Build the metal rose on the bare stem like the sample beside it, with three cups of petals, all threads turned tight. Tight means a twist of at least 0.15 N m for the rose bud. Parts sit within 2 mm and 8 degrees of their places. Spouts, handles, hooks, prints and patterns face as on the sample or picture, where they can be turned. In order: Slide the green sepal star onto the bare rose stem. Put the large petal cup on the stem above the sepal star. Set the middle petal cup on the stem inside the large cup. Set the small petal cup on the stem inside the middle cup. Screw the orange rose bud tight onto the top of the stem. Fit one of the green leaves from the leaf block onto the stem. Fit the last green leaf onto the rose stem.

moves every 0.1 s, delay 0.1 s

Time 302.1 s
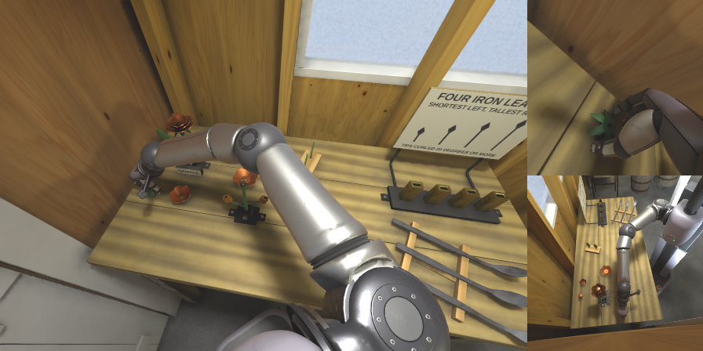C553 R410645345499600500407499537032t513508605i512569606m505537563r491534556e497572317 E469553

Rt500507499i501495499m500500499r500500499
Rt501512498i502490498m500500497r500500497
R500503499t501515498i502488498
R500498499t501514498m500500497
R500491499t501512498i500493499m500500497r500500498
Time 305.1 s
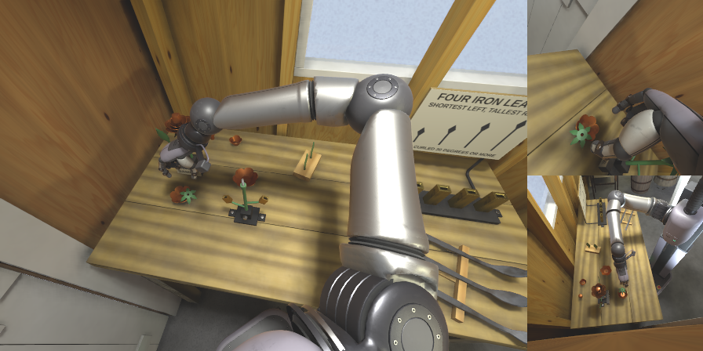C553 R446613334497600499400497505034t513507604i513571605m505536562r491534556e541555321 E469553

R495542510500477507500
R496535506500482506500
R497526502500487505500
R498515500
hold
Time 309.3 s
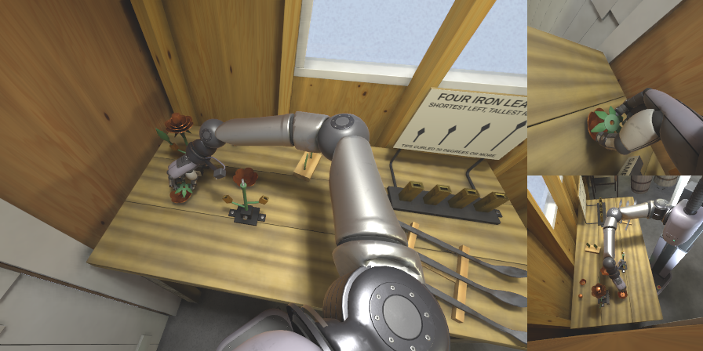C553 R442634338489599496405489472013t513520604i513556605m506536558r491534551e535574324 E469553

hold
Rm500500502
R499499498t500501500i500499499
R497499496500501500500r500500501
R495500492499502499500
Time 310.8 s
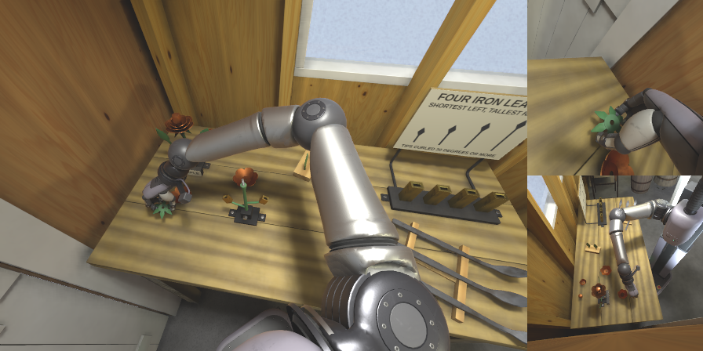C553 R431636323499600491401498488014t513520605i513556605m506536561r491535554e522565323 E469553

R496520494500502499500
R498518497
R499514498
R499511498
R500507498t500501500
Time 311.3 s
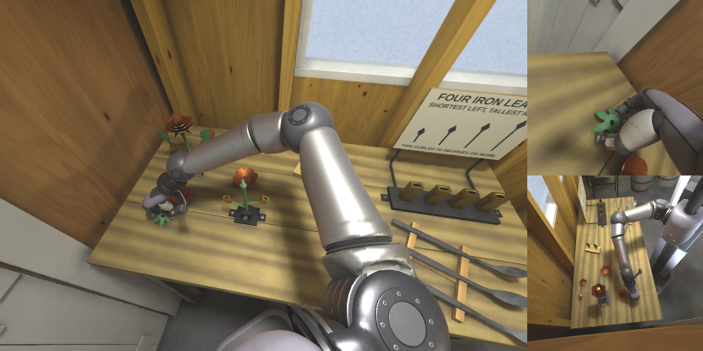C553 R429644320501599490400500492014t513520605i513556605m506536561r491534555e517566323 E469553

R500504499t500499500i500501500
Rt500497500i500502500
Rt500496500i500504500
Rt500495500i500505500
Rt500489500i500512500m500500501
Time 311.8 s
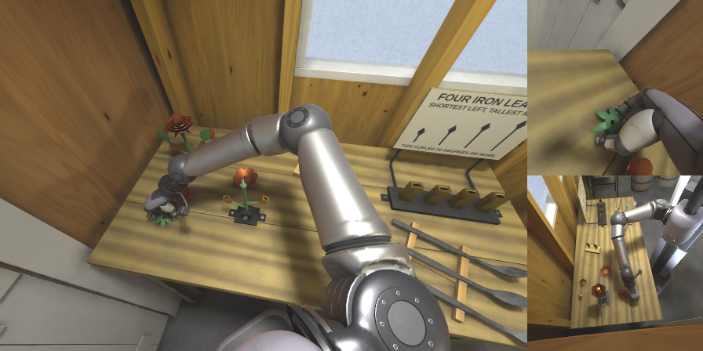C553 R429645320501599490400500491018t513517605i513560605m506536561r491534555e517568323 E469553

Ri500511500r500500501
hold
hold
hold
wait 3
R498500498506500500500t500508500i500491500
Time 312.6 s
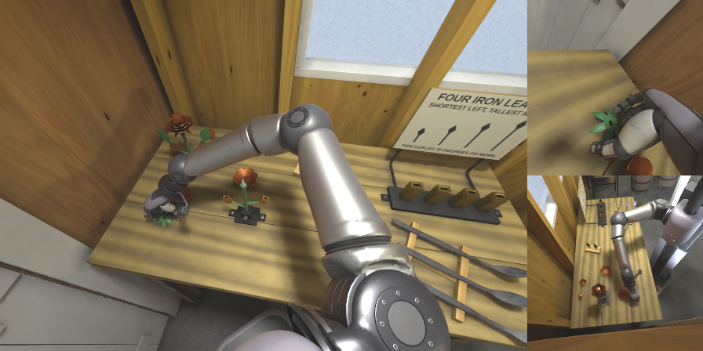C553 R429645320501599490400500491034t513507605i513571605m506536562r491534556e517568323 E469553

R496500497511501501500t500512500i500488500
Rt500511500i500493500
R498499497507500501500t500504500i500497500r500500499
R499497498t501508499i501492499m500500498r500500498
R500493499t501511498i501488498m500500497r500500497
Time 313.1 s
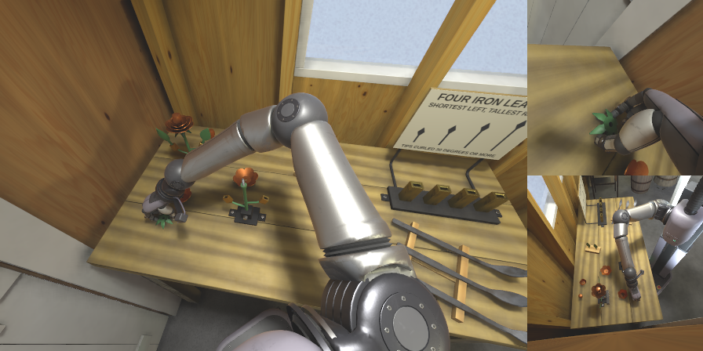C553 R428645320500600499400500492019t513517605i513561605m506536562r491534555e513561321 E469553

R500486499
R500481499t500509498i501492498m500500497r500500498
R500480499t500504499i500497500r500500498
R500483499t499500500i500500501m500500497r500500498
Ri499502501r500501498
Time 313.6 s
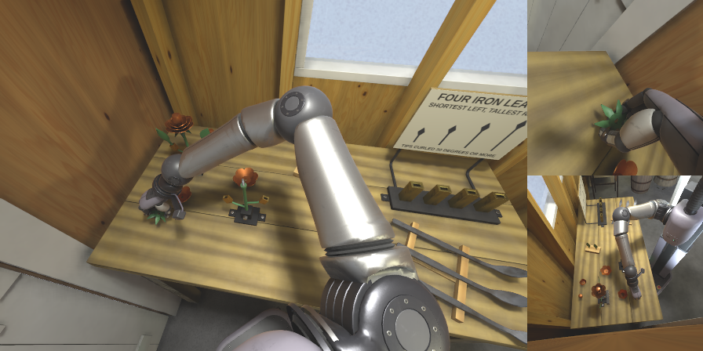C553 R428640320500600500400500492004t513527603i514550604m506536557r491534551e514558320 E469553

Rm500501499
Rt500500501m500501501r500501500
Rt500499501m499500502r500500501
Ri500501501m499500503r500500502
R500499499t500495500i500506501r500499505
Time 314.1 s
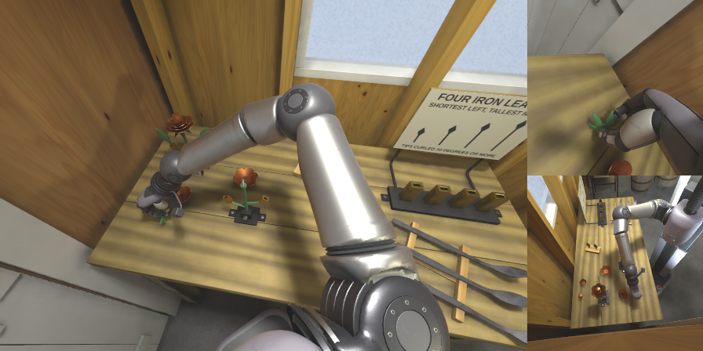C553 R428638320500600500400500492007t513525604i513552604m506537557r491535550e515557320 E469553

Rt500495500i500507501m500500502
Rm500500502
Rm500500502
Rm500500502
Rm500500502
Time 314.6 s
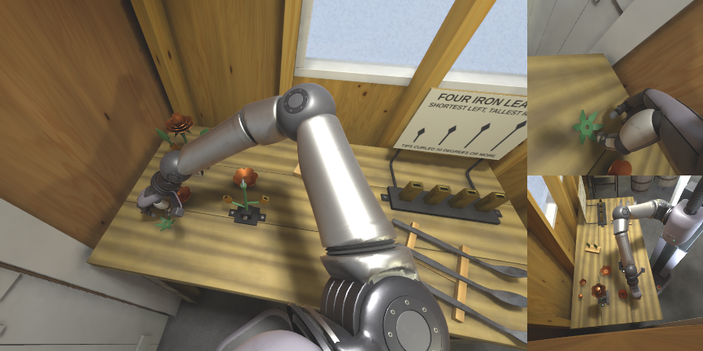C553 R428638320500600500400500492015t512520604i513559606m505537561r491534555e515557320 E469553

B496501500
B484504500
B468508500
B456510499
B452511499
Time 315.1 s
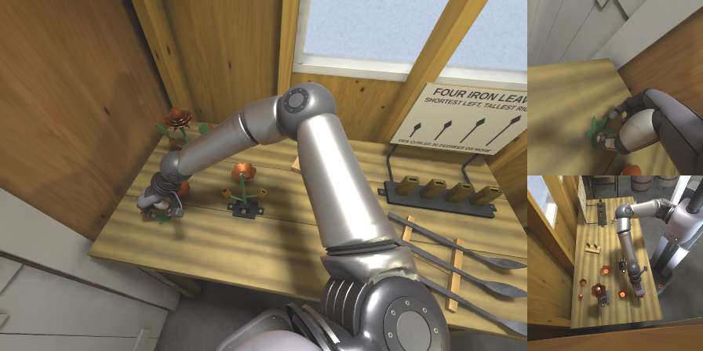C553 R428638319500600500400500492016t512520604i513559606m505537562r491534555e515556321 E469553

B455511499
B467508500
B484504500
hold
hold
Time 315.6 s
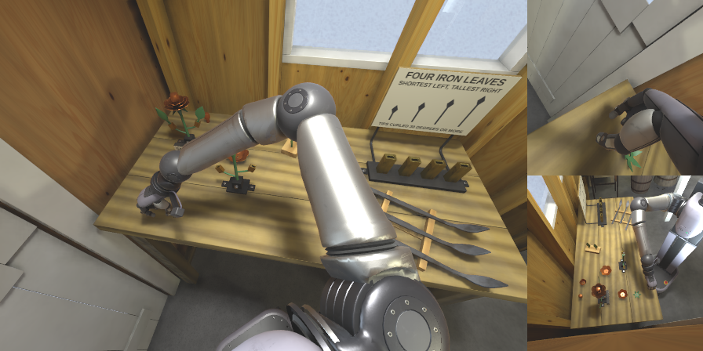C553 R428637321499600501400499492016t512520604i513559606m505537562r491534555e514557322 E469553

hold
hold
hold
hold
hold
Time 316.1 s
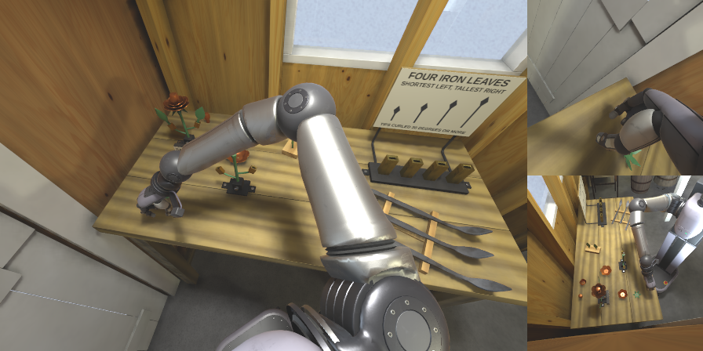C553 R428638320500600500400500492016t512520604i513559606m505537562r491534555e515557321 E469553

hold
R499499498
R496498495500499502500
R490496492499497506500e496500499
R483493488499495510500e494499498
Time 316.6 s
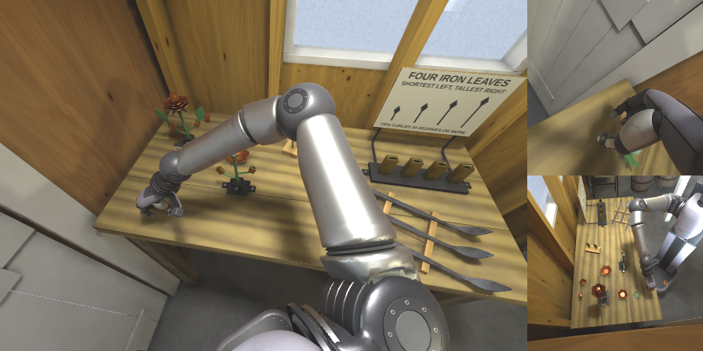C553 R427638319499600500400499491016t512520604i513559606m505537562r491534555e515556320 E469553

R476490485499494514500e491498497
R470486485501495517500e488497496
R465484487503497520500e486497495
R462482492506500522500e484499495
R461482500510504523500e482499494
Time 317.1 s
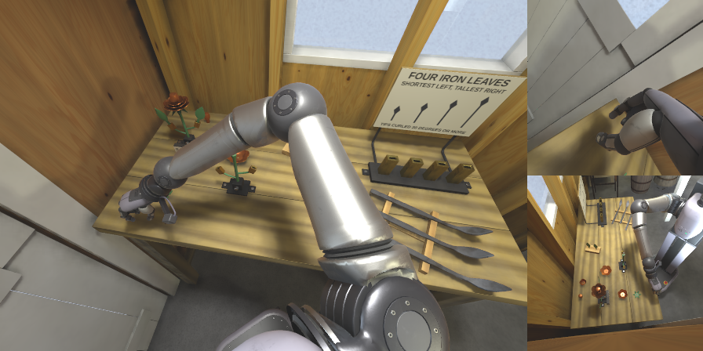C553 R416633314479598500403479485016t512520604i513559606m505537562r491534555e511556319 E469553

R464483509515509521500e481499493
R469487519520514517500e480499492
R478492528524519511500e480498491
R489498535527523503500e480499491
R501504539529525495500e480498490
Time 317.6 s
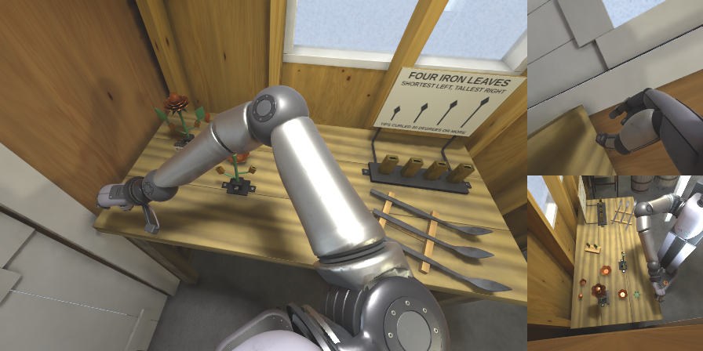C553 R403628320458587525409459490016t512520604i513559606m505537562r491534555e504555316 E469553

R513510539528526488500e480499490
R523514536527525481500e481500490
R530515530524523477500e483499490
R534515523520521474500e485499491
R535513516516517474500e487499492
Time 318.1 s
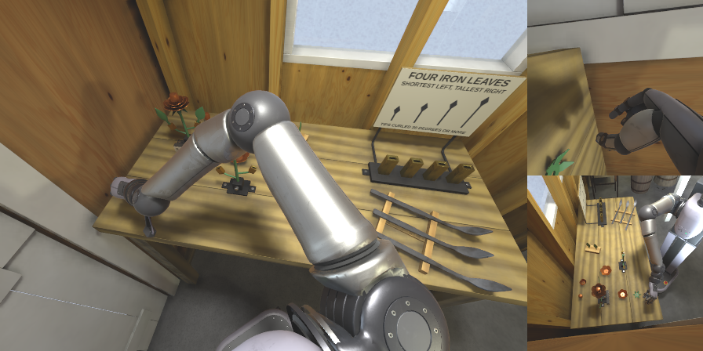C553 R410631336487576564403476509016t512520604i513559606m505537562r491534555e497555313 E469553

R531510511512514477500e490499493
R525507506508510482500e493499495
R516504503505506488500
R509501501
hold
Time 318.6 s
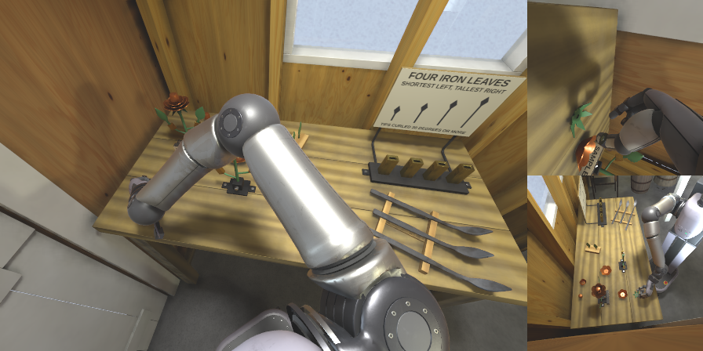C553 R421635340516566573403498522016t512520604i513559606m505537562r491534555e493555311 E469553

hold
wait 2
R500503499500501500500t500494500i499505500
R499507499t500490500i499510500
R499512500
R499515500500501500500i500505500
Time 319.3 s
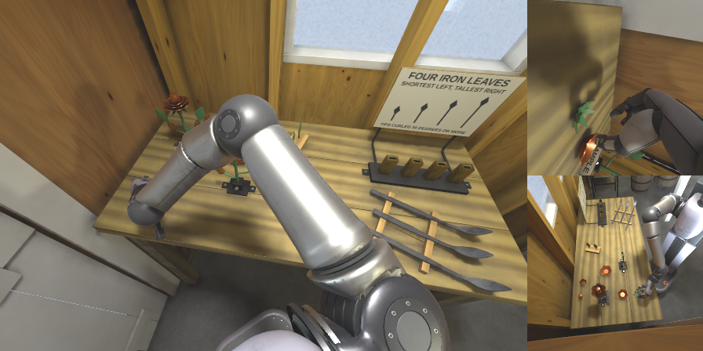C553 R422635340518566573403500523023t512515604i512564606m505537562r491534555e492555310 E469553

R499516500
R499517500500501500500
R499515500
R500515500500501500500
R500513499
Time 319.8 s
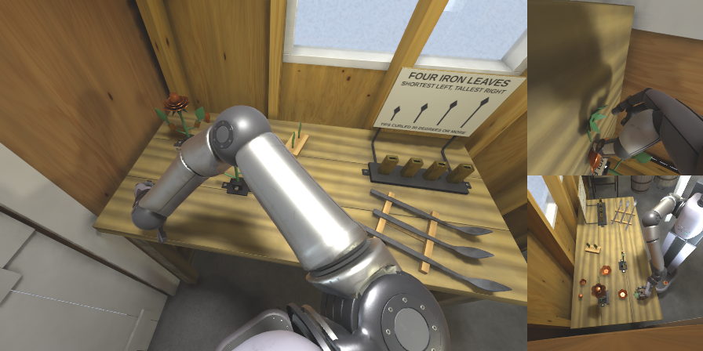C553 R421642341519566573403500525030t512510604i512569606m505537562r491534555e490560310 E469553

R500512499
hold
R500504499
hold
hold
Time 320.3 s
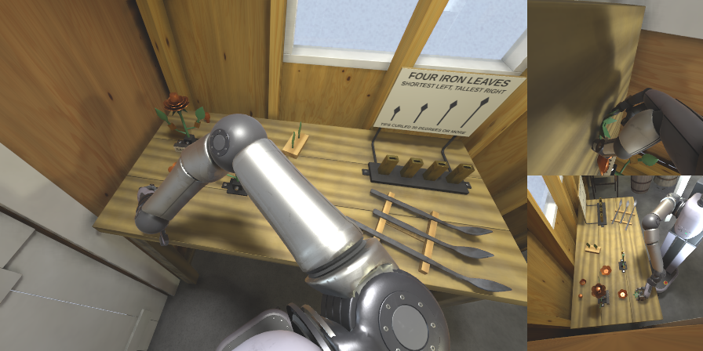C553 R421646341519566573403500525030t512510604i512569606m505537562r491534555e489563310 E469553

hold
Rt501506500i501493500
Ri501490500
Ri501495500
Rt500504500i500494499
Rt500504500
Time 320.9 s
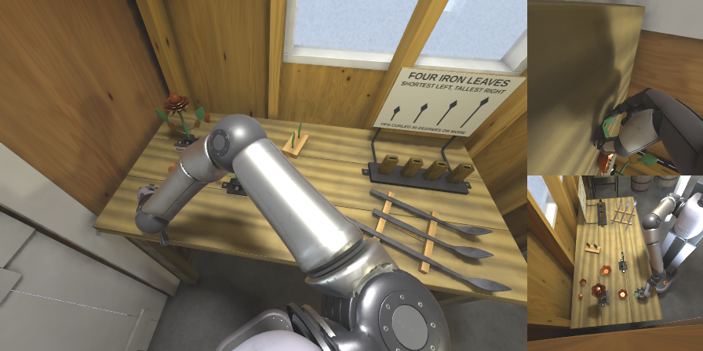C553 R421646341519566573403500525023t512515604i512564606m505537562r491534555e489563310 E469553

Ri500496500
Rt501501500
Rt501503499i501496499m500500498r500500498
Rm500500497
Rt501505499i501494499r500500497
Rt501504500m500500498
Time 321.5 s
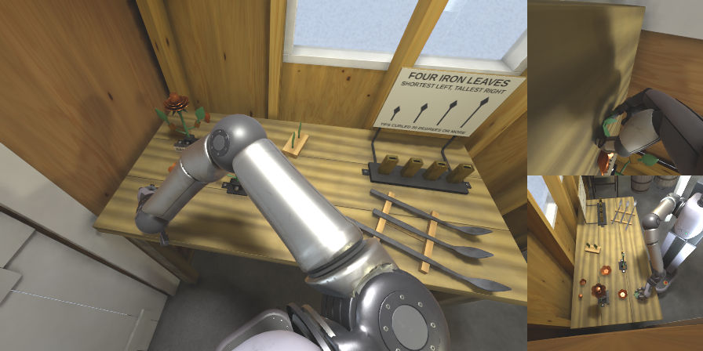C553 R421646341519566573403500525019t512517604i512561605m505537560r491534554e489563310 E469553

hold
hold
Rm500500499r500501499
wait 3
R500499500
R500496500
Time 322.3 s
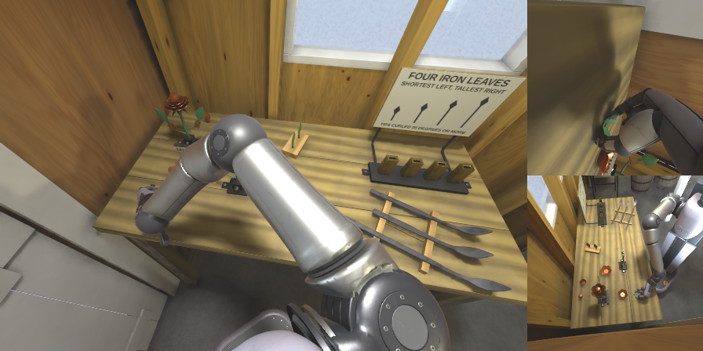C553 R421646341519566573403500525018t512517604i512560605m505537558r491535551e489563310 E469553

R500493500
R500491499
R500491499
R500493499t500503500
Ri500498500
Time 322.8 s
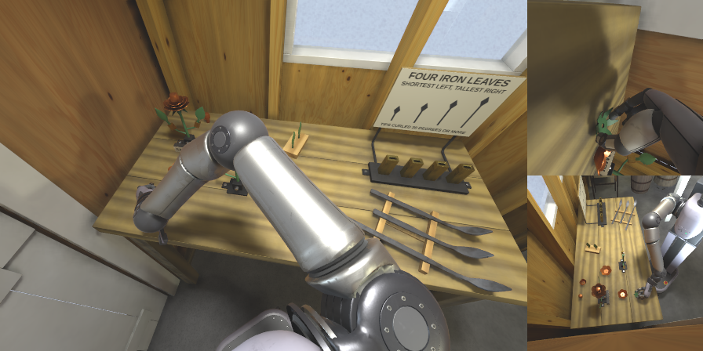C553 R421644341519566573403500525015t513519604i513557605m505537558r491535551e489561310 E469553

hold
hold
hold
R500497499
R500494499
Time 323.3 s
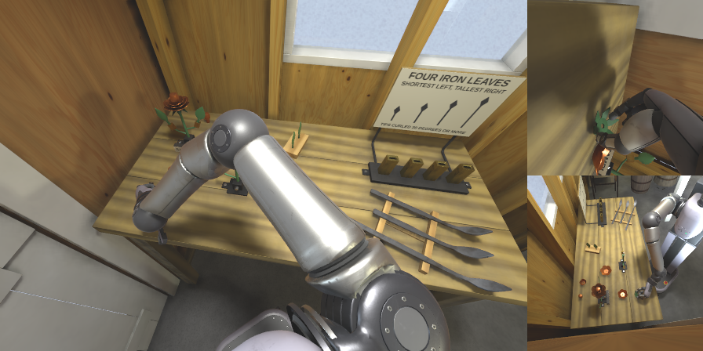C553 R421643341519566573403500525014t513520604i513557605m505537558r491535551e489561310 E469553

R500492499
R500492499
R500494499
hold
hold
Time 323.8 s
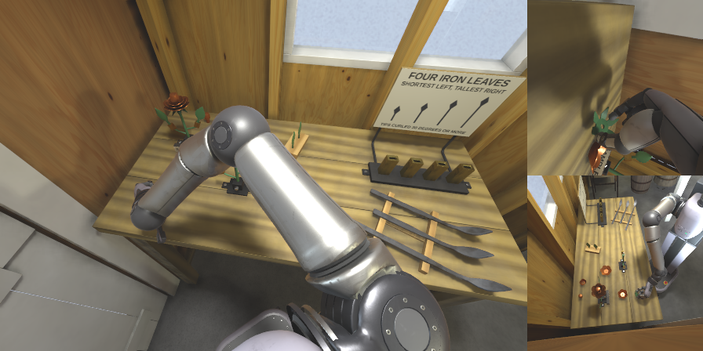C553 R421641341519566573403500525014t513520604i513557605m505537558r491535551e490559310 E469553

hold
R500501500
R500504500e501505502
R500506499e500507502
R500507499e500508502
R500506499t500499500i500501500m500500501r500500501
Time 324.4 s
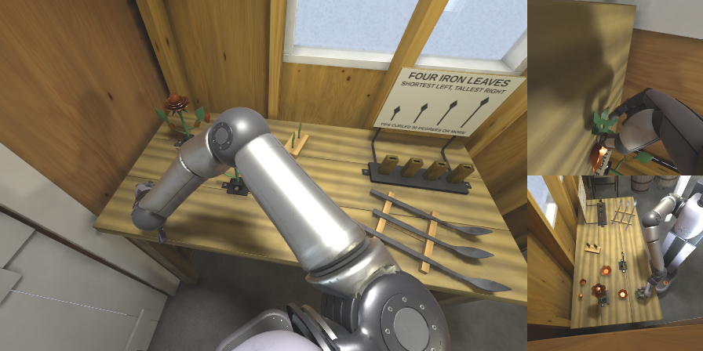C553 R421642341519566573403500525014t513520604i513557605m505537558r491535551e490560310 E469553

R500506499t500494500i500507500m500500502r500499503
R500507499t500491500i500510500m500501503r500499504
R500507499i500509500m500501503
Rm500500503
hold
